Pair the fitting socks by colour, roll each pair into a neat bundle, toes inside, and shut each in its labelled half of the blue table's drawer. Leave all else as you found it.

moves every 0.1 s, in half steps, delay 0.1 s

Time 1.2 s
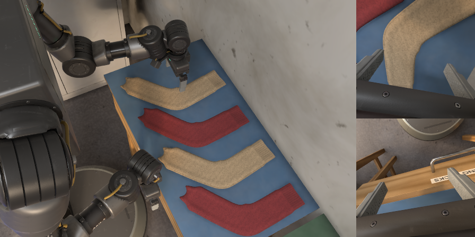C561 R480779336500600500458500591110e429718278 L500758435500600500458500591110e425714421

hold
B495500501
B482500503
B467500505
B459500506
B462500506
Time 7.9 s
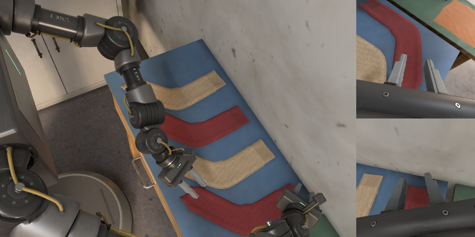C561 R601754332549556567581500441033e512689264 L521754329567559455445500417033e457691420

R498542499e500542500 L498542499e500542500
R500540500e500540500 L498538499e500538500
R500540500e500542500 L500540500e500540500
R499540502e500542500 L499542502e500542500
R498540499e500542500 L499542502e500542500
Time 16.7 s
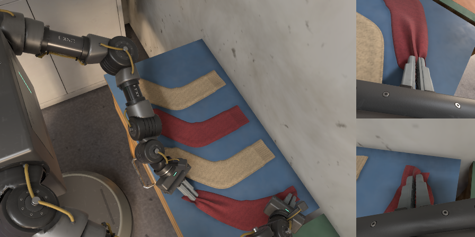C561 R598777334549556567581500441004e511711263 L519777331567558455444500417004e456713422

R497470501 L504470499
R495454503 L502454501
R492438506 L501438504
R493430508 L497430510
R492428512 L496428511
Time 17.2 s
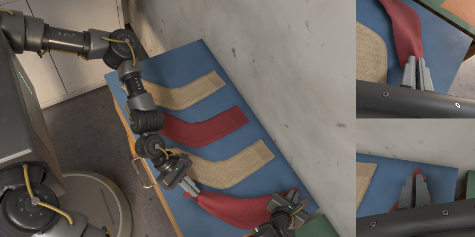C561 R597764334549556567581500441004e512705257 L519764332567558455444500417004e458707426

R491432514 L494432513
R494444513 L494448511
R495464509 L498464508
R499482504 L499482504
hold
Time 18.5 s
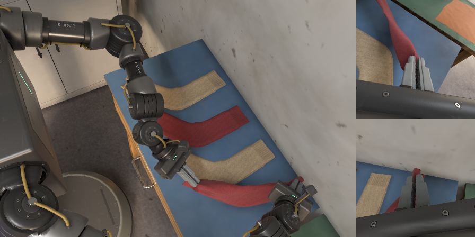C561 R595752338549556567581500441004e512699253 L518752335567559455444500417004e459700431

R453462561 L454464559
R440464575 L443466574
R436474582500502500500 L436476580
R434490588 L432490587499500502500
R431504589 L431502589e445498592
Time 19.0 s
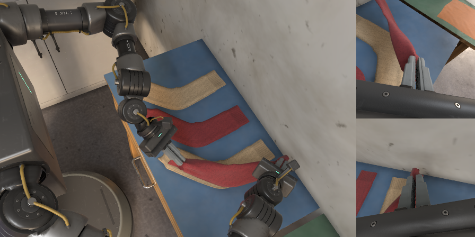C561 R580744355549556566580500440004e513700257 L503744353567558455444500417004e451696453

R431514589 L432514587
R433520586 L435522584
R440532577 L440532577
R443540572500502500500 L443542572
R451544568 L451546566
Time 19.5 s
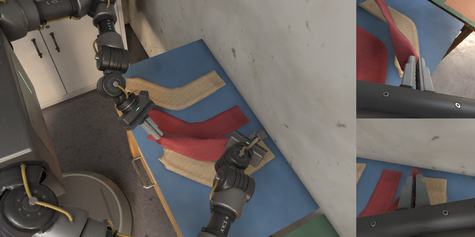C561 R563749377549556566580500440004e514708270 L486749374567559455444500417004e429704474

R459546562 L459546562
R473546557 L472546556e416530538
R484546551 L483546553
R495542549 L492544550
R500540546 L497540547
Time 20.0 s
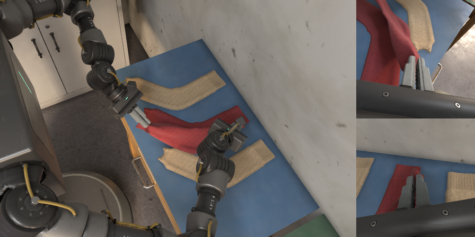C561 R555761392550556566580500440004e512717283 L478761389567559455444500417004e408712484

R501538542 L499538544500498500500
R502536540 L497536541
R501532536 L497534537
R502528534 L498530533
R502524528 L499526529
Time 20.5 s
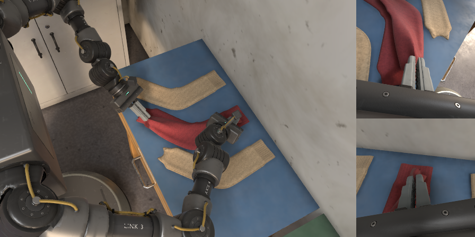C561 R555771403550556566580500440004e509721295 L477771400567559455444500417004e399713486

R501522523 L498522525
R503516518 L498516518
R501510511500500500529 L498510512500500500529
R500504506 L500504506
hold
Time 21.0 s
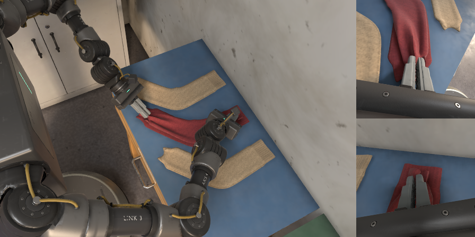C561 R555775408550556566580500440004e508722301 L477775405567559455444500417013e395714487

hold
hold
hold
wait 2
R499486497 L497486501
R495470496 L494470504
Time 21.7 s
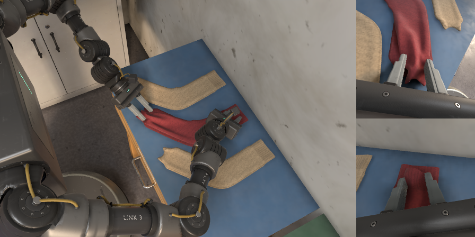C561 R556775408550556566580500440033e508722300 L477775405567559455444500417033e395713487

R489452503501498498500 L485454514500498500500
R481446515 L477446526
R469452538500496500500 L464452547500496500500e452450533
R459466562 L453466567500496500500e428448534
R450480583500496500500 L446482583500496500500e408448531
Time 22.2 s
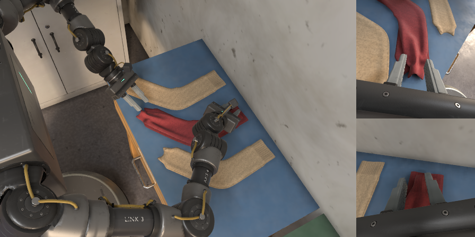C561 R551764413549556567581500441033e510719303 L470764413568559457446500416033e385702494

R445490592 L442492590500496500500
R444496597500496500500 L440496594500496500500
R447498594 L442500589501496498500
R455506580500498500500 L450508576
R463516562500498500500 L461516561500498500500
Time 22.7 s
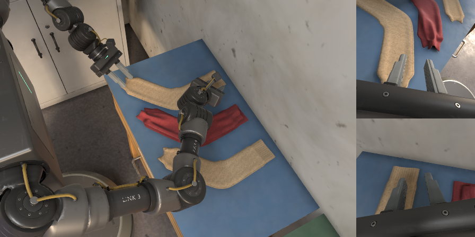C561 R536762437547556568583500444033e503718325 L455762436570559459450500414033e360691498

R478520537 L477520539
R489520520500498500500 L488522519500498500500
hold
R497504501 L500504500
hold
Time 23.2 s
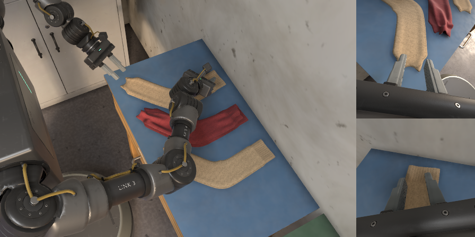C561 R532766444546556569583500445033e499719331 L450766443571559460451500413033e356690497

hold
R505504504 L505504497
R510510507 L512510495
R517520512500498500500 L521520494499498502500
R522528516500496500500 L528528492
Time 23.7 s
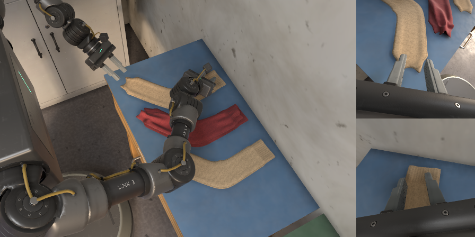C561 R533768445546556569583500445033e498718333 L452768443571559460451500413033e359692497

R523532520500496500500 L533532490
R521532519500496500500 L530534491
R515528513 L521528494e530520497
R509522505500498500500 L510522495e521512498
R502514501 L505514497
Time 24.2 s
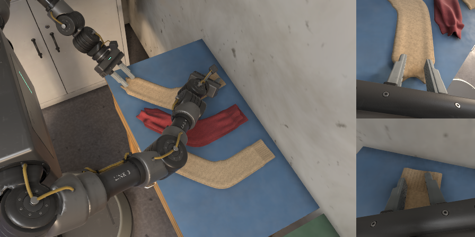C561 R538775450544556570585500447033e493718341 L458775441570559460451499413033e366698496

R500508500 L503508499
hold
L500502500500498500500
R500502500500500500490 L500502500500498500490
R501502498500500500490 L500502500500500500490
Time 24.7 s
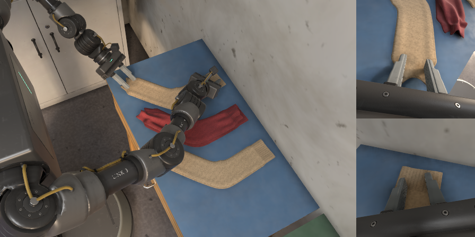C561 R538777450543556571585500448033e491718343 L459777440571559461452500412033e367699496

R501502498500500500490 L500502500500500500490
hold
R500502500500500500490
R502502501500500500490
R502502501500500500493 L500502500500500500490
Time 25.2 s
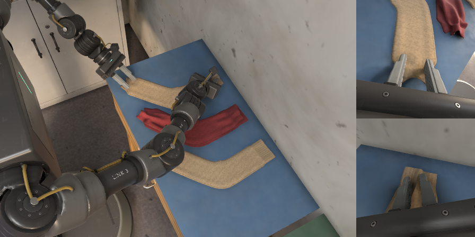C561 R538777450543555571585500448013e491718342 L459777440571558461452500412026e367699496

R500502500500500500493 L500502500500500500490
R500502500500500500493 L500502500499500502490
L500502500501500503491
L500502500502500501493
hold
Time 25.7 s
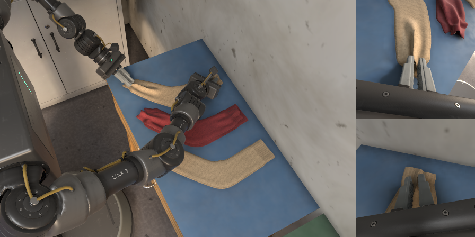C561 R538777450543555571585500448004e491718342 L459777440571559461452500412004e367699496

hold
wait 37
L500500500
R501494498 L500494500
R500486500 L503484499
R498470499 L505470497
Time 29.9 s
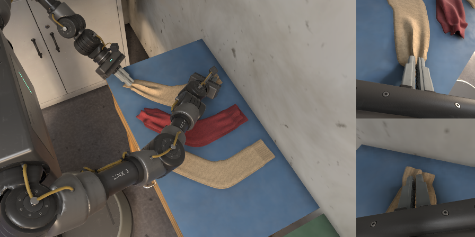C561 R538776450543555571585500448004e492718341 L459776441571559461452500412004e367698496

R496454499 L505454497
R500440494 L506440496
R501430490 L507432492
R504428489 L508430488
R506432487 L507432485
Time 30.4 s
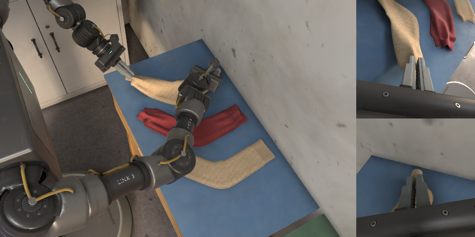C561 R538760448543555571585500448004e500713335 L461761439571559462452500412004e365692498

R506446489 L506446487
R504464493 L504464493
L501482496
R500494500
L500500500
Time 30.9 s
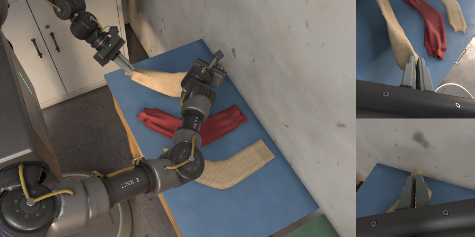C561 R539752446543555571585500448004e504710332 L462752437571559462452500412004e365688499

hold
hold
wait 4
R507494485 L505494485
R512488468 L512488468
R523478442 L522476444500502500500e552504500
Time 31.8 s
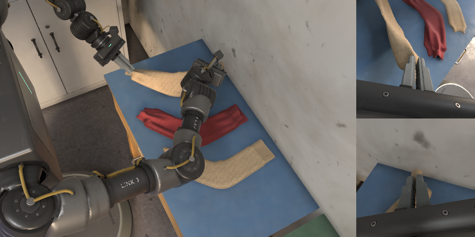C561 R540751445543555571585500448004e506710329 L462752435571559461452500412004e367689499

R529472421499502502500 L531468422e578506498
R540468402 L539466405
R543470392 L540472395
R545480386e525498395 L542480389500502500500
R545490384 L544488388
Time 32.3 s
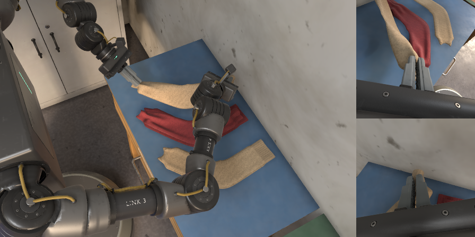C561 R549744422544556571585500447004e514708305 L472744413571559461451500413004e394693495

R545498384500502500500 L544498388500502500500e642516443
R545502384 L544502388
R543506386 L542504388499502502500
R545506384 L542504388
R545504384499502502500 L542504388500502500500
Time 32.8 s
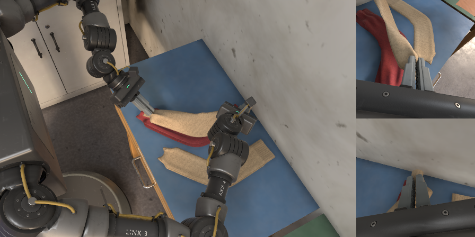C561 R561744392545556570584500446004e516707278 L484744384570559459450499414004e430696477

R543506386 L542506389e601500396
R541514393 L539514397e580508400
R538526401 L537526405e559524408
R534544414 L533542418e534544421
R528558431 L526556433e515554440
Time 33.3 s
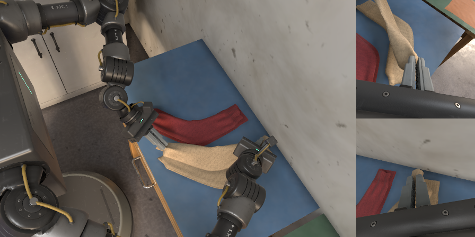C561 R573748364545556569584501446004e512705259 L495749357569559459449500414004e450701452

R522560459 L519562462e496554465
R513558485 L512560489e487542489
R505550518 L504550520
R502544540 L497544541
R499538548 L494538551
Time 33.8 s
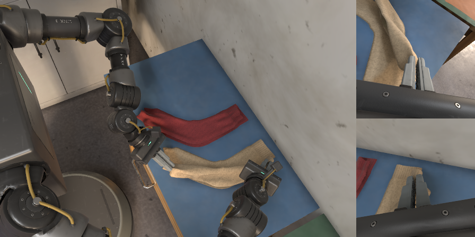C561 R577762358545556570584501446004e510710259 L499762351569559459449500414004e448710448

R499536548 L496536551
R499534544 L496534545
R500530538 L494532538
R500526532 L496526532
R500522527 L497522528
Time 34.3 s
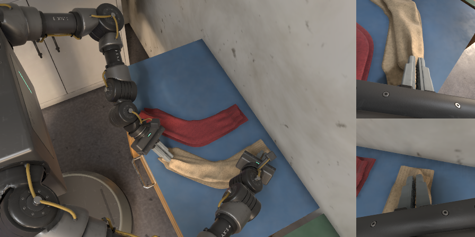C561 R577772370545556570584501446004e510717273 L498772364569559459449500414004e439714457

R500514521 L498516520
R501510511498502499529 L498512514500500500529
R498504506
R499502502
R500500500
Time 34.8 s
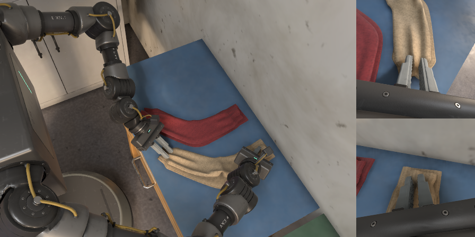C561 R577775374545557569583500445024e510718277 L497775367569559458449500414028e437715459

hold
hold
hold
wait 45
R497486497500498500540 L494486498500500500503
R494468494501496498540 L487472496
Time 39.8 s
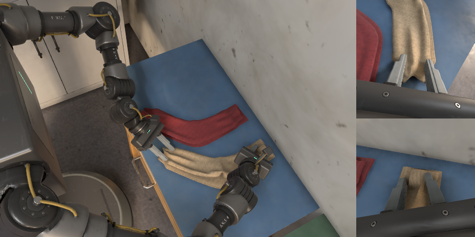C561 R577775374545557569584500445033e510718276 L497774367569559458449499414033e437714460

R485444487503494499540 L472460497498500499500
R474430483502492501540 L454456498496498501500
R456432482500492500500 L434468504485488508500
R433446485501490498500 L418484507470478514500e443544528
R409470488503490499500 L412500512453466521500e410576526
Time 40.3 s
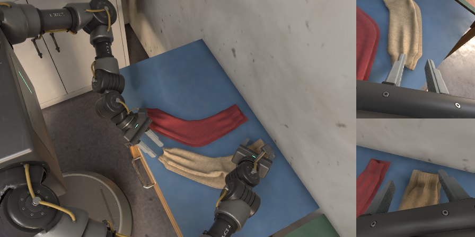C561 R567759370541556572587499451079e511711264 L483766367570558457456487411036e430717465

R394486489502490501500 L414508514440456529500e381596518
R384496490502488501500 L414516514430448534500e363604507
R381500491502488501500 L417520509428448536500e363594494
R379502491502488501500 L426534501426448535500e375578483
R384500490502490501500 L437546494426450535500e394560477
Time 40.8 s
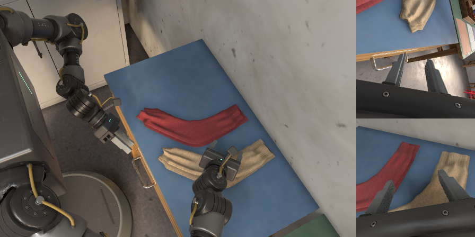C561 R538757367534555577591500459079e505713250 L462770369573552455505430429036e399739466

R384500490503490499500 L448560485423450536500e413550470
R385502491503488499500 L460568481425452537500e433542468
R387504493500488500500 L477572480425456537500e455532469
R396510498500490500500 L495572484426458535500e473524472
R420520506502490501500 L516568490433464531500
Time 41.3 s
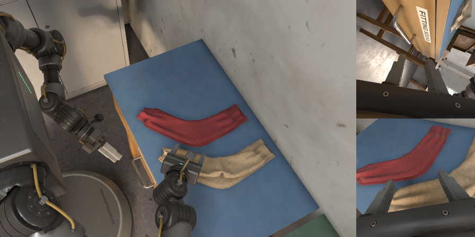C561 R511758364528554580594500467079e499717244 L453786365577544454546412491036e385748459

R445530514502490501500 L529562495445472527500
R473532519 L530548497465482518500
R490528518500496500500 L523534499481490513500
R499516510 L513514500492496506500
hold
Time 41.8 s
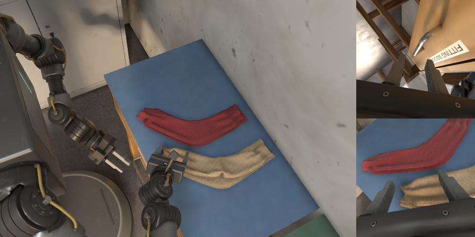C561 R501765367523553582596500473079e494725246 L459799364578541453558425532036e385752453

hold
hold
L505504497
L515508492
L528512484
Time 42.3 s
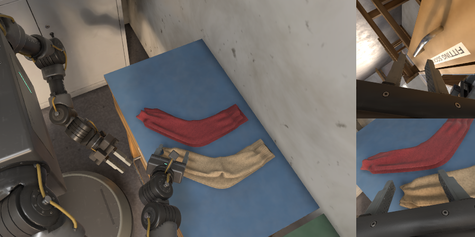C561 R501765367523553582596500473079e494725246 L461800363578541453558425532036e386752452

L536514478
L539518477
L539518477
L529514482
L518510489
